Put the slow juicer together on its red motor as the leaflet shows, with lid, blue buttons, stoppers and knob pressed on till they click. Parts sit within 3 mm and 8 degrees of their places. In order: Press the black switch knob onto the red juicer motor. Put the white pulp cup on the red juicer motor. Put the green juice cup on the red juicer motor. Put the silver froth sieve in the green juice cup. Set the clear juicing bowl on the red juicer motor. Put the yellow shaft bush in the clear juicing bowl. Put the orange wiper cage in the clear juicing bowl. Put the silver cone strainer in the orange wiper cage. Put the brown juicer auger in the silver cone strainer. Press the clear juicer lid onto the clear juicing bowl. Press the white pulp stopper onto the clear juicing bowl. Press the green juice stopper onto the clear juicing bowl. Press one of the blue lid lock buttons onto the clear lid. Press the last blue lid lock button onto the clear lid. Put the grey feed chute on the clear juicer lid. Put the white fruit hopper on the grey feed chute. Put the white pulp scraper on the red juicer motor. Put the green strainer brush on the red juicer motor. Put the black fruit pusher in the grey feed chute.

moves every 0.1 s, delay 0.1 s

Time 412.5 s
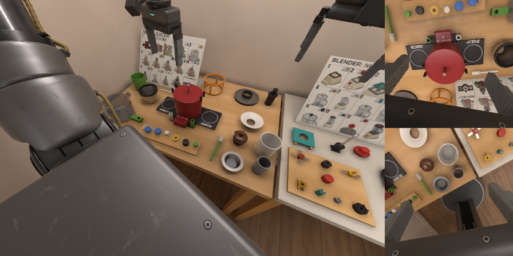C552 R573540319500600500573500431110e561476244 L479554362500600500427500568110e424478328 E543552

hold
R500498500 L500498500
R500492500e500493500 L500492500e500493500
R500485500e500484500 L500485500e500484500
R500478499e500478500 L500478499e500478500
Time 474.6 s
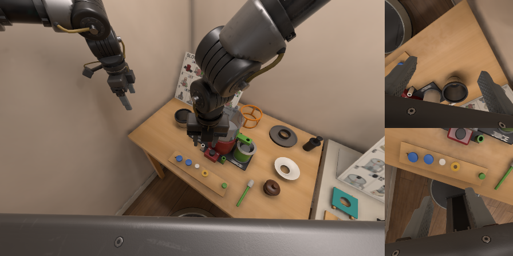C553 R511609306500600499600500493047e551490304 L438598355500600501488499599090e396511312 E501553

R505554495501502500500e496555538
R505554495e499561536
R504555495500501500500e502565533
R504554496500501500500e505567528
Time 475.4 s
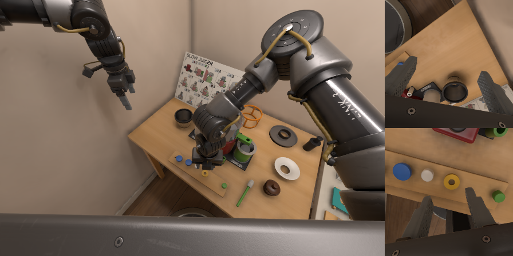C553 R514651303500600500599500490047e552539325 L437598355500600501488500599090e396511312 E501553

R501518498500501500500
R501511498
R501505500
hold
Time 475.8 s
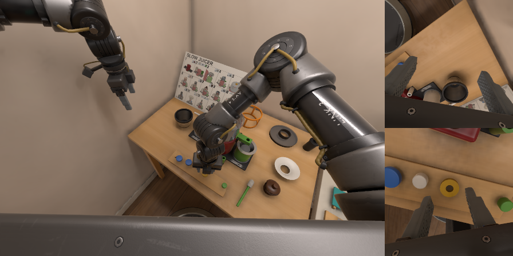C553 R515656302500600500599500489047e552544326 L437597355500600501488499599090e396511312 E501553

hold
hold
R500509500e503514501
R500518500e509528503
R501520500
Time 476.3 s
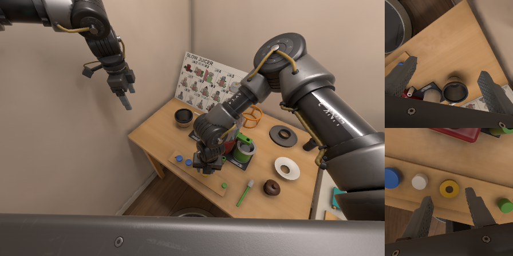C553 R515658302500600500599500489047e554549327 L438597355500600501488499599090e396511312 E501553

R501515501501500500479
R500510500
R500505499
hold
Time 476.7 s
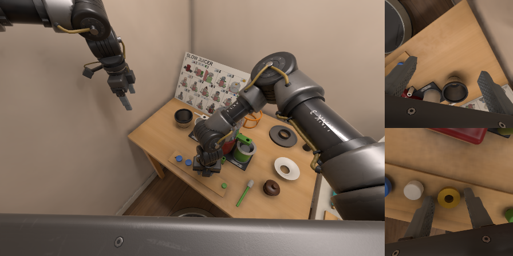C553 R515665302500600500599500489032e554555326 L437598355500600500488500599090e396511312 E501553

hold
hold
R503483501
R507464503500501500500
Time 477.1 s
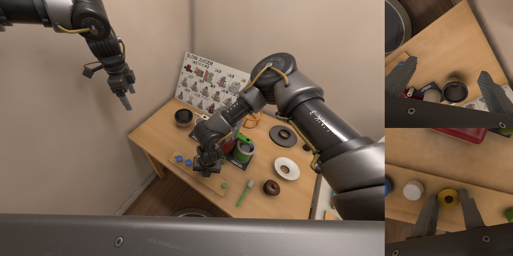C553 R515664302500600500599500489031e555553327 L437598355500600501488499599090e396511312 E501553

R513452507500503500500
R519450508499504500500
R523449509499504500500
R524449510500504500500e534450490
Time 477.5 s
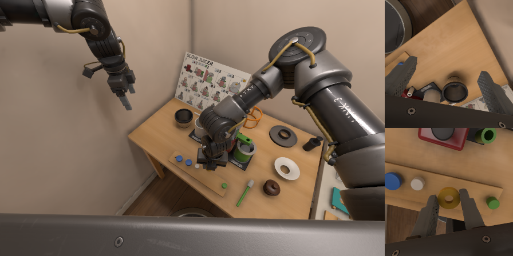C553 R521645305500600500599500485031e566534326 L438598355500600501488500599090e396511312 E501553

R524449511500504500500e534450485
R523449510500505500500e534452481
R523449510500505499500
R523450511500505499500
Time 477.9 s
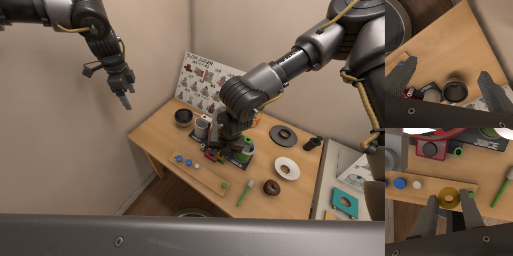C553 R530623309499600501598501479031e580514318 L437597355500600500488500599090e396511312 E501553

R523452517499505500500
R520457525499506500500
R513473537500508500500e515485486
R504490548500510500500e500498499
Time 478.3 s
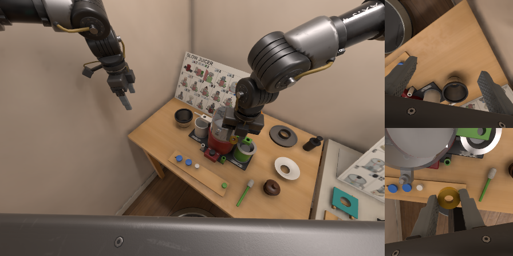C553 R539605318500600500596501471031e592503310 L437597355500600501488499599090e396511312 E501553

R497507554500510499500
R494518552500509499500
R494527541501507500500
R497531528502505500500
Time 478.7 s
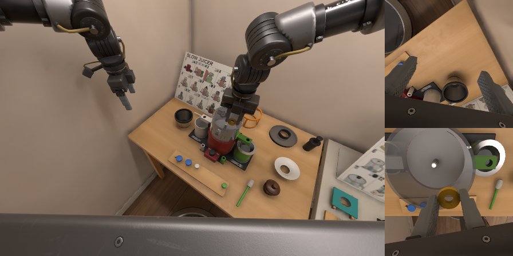C553 R538608338500600499591500458031e587510315 L438598355500600501488500599090e396511312 E501553

R498529514
R499522505
R499512500
R499505499500500500500
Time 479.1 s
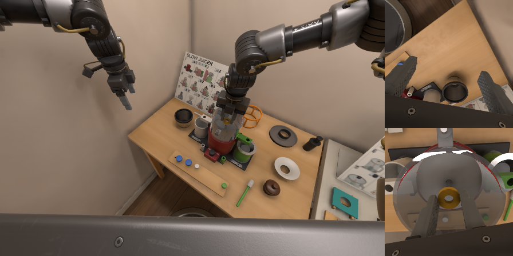C553 R537619344500600501590500456031e584517319 L437598355500600501488499599090e396511312 E501553

hold
hold
hold
R501504500
R502508500
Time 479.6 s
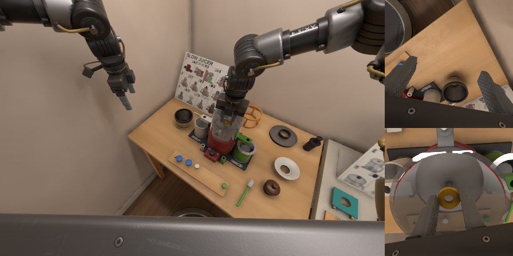C553 R537619344500600501590500456031e584517319 L437598355500600501488499599090e396511312 E501553

R502511499
R501512499
R500515500
R500519500
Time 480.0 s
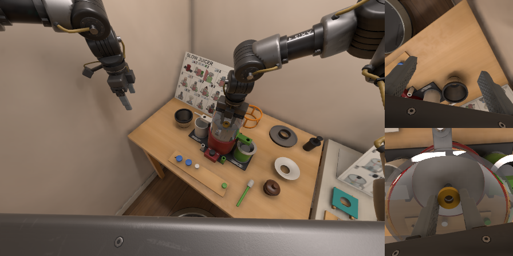C553 R538624343500600501590500456031e584521320 L437598355500600501488500599090e396511312 E501553

R500520500
R500517500
R500510500
hold
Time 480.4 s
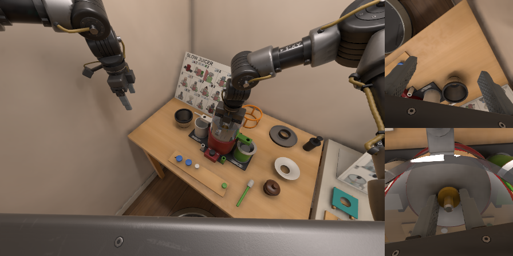C553 R538631343500600501590500456031e583526322 L437598355500600500488500599090e396511312 E501553

hold
R500500499499500500513
hold
hold
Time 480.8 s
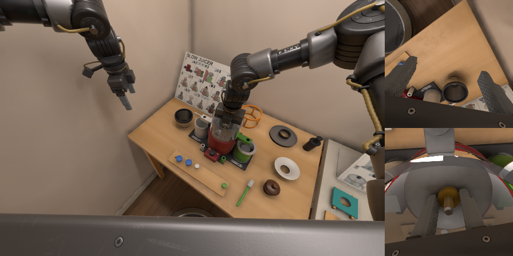C553 R538632343500600500590500456038e583526322 L437598355500600501488499599090e396511312 E501553

R500500500
hold
hold
R500482500
R500462500
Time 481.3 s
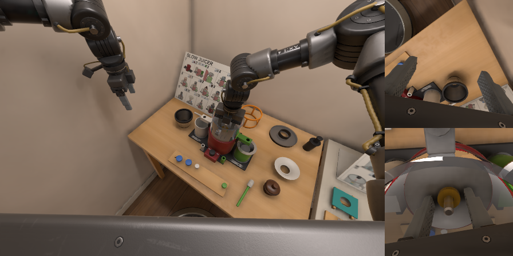C553 R538630343500600500590500456044e583525321 L437598355500600500488500599090e396511312 E501553

R500447500e505460485
R502444500500501500500e505459482
R508445507500504500500
R517451515500509500532
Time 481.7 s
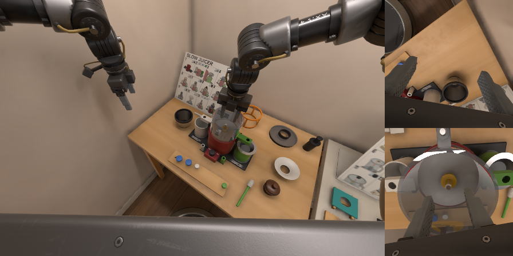C553 R539607345500600500589500454044e586509315 L438598355500600501488499599090e396511312 E501553

R527465524500514500500
R534480530500517500500
R538495533499519500500
R538505534500520500500
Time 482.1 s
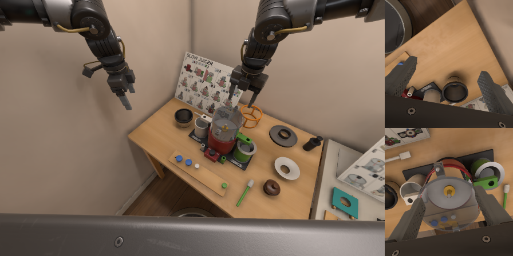C553 R552597356500600500576500435076e591506312 L437597355500600501488499599090e396511312 E501553

R537516533500520500500
R536524533501519500500
R533534530500517500500
R530542527500515499500
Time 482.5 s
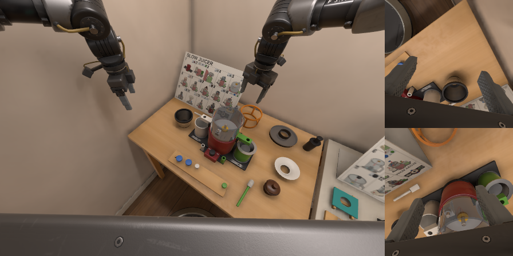C553 R566606369499600500556500417076e593515316 L437597355500600501488499599090e396511312 E501553

R527547525501514499500
R525547523501514499500
R525547523501513500500
R524546522501513500500
